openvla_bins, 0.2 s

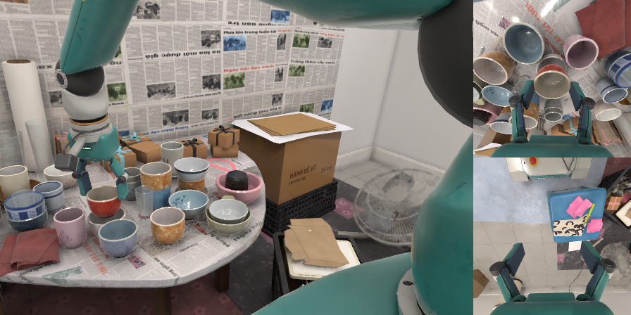R 555 62 283, -5 92 38, -59 -34 73, 96. L -263 65 643, -4 86 51, -99 -9 8, 64. Camera 803, 5 -92 -38

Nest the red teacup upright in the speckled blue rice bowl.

128 128 128 128 128 128 255 133 97 117 127 125 126 146
